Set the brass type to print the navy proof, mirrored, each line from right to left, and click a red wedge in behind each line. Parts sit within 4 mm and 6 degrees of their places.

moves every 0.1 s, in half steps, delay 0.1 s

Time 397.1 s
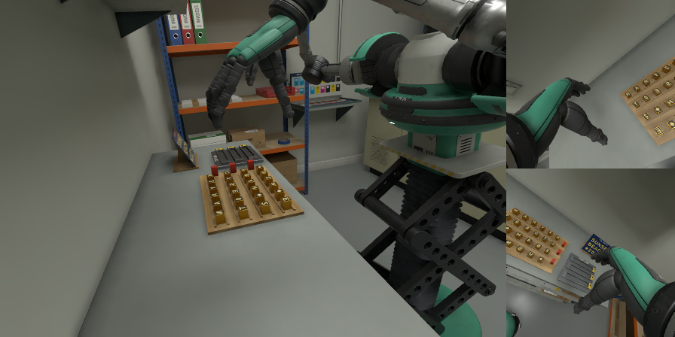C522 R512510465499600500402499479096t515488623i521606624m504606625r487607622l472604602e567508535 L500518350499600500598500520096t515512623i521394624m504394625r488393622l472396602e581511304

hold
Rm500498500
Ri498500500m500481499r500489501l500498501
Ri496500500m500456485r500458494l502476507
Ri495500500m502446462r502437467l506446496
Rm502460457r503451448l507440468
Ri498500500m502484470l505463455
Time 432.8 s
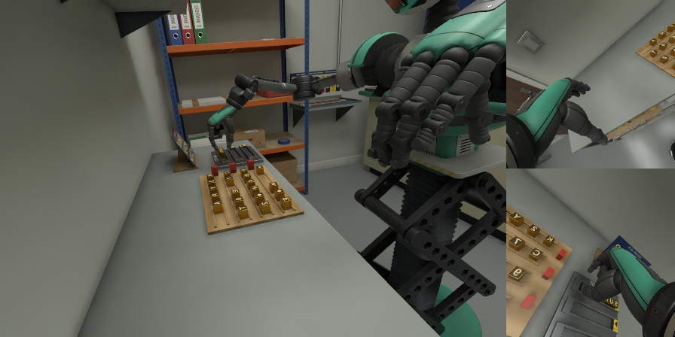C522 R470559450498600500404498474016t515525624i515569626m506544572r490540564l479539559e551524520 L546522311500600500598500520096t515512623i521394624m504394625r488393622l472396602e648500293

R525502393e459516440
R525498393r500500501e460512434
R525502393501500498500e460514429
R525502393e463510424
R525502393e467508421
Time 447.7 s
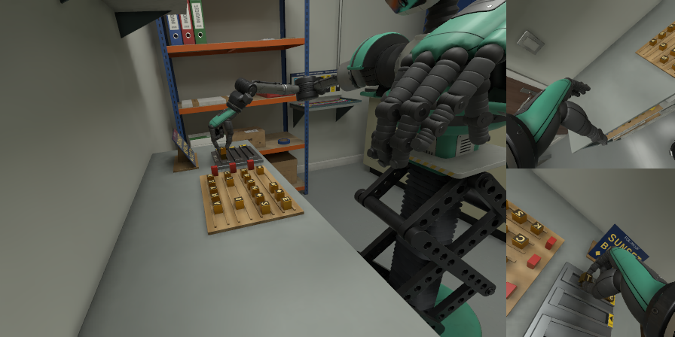C522 R467563461497600501403498475006t515531624i516561626m506545562r490542556l478541551e556525524 L546522312500600500598500520096t515512623i521394624m504394625r488393622l472396602e648500293

hold
R502508501
R502518501
R502524501
R500524500
R499524502
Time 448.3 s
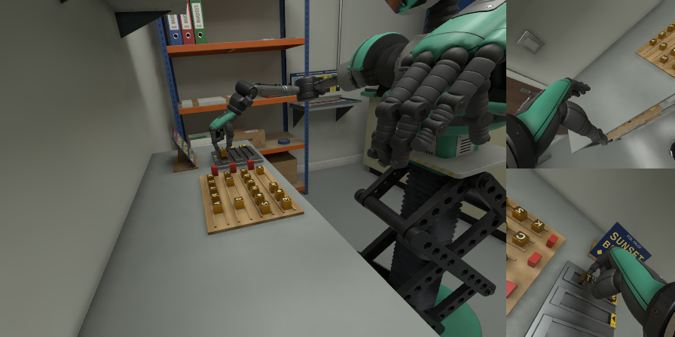C522 R468566461497600501403498475006t515531624i516561626m506545562r490542556l478541551e556526524 L546522312500600500598500520096t515512623i521394624m504394625r488393622l472396602e648500293

R498520504t503518494r500501499
R500512504
hold
hold
hold
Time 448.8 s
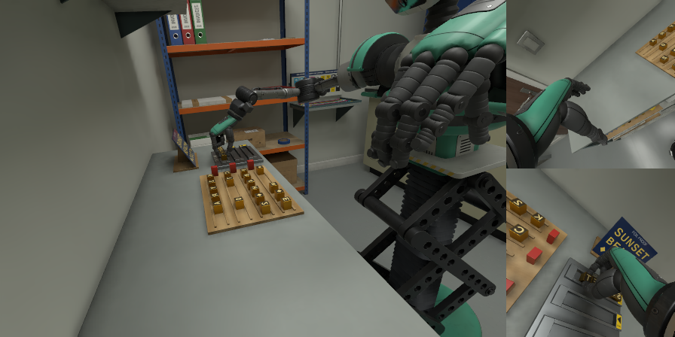C522 R467570462497600500403497474006t516532624i516561626m506545562r490543556l478541551e556527524 L546522311500600500598500520096t515512623i521394624m504394625r488393622l472396602e648500293

R500500500t501509497i501491497
R500502500t501500500i500499500
Rt500499500i500501500
Rt500499500i500501500
R502498501t500498500i500502500
R502494501t500497500i500502500
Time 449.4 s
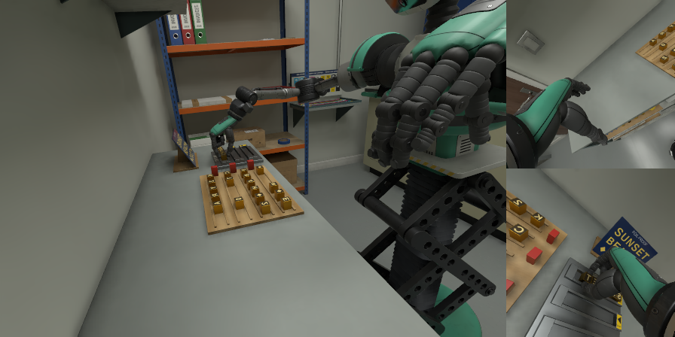C522 R467570462497600501403497475009t516530625i515563626m506545562r490543556l478541551e556527524 L546522311500600500598500520096t515512623i521394624m504394625r488393622l472396602e648500293

R500476500t500495500i500506499m500499504r500499504l500500502e496486503
R503456495t499497500r500499503l500499503
R510446476i499503500m500499508r500498506l501498506
R522450453m500499507r500499504
R535468426i500499500m500500503l500500503
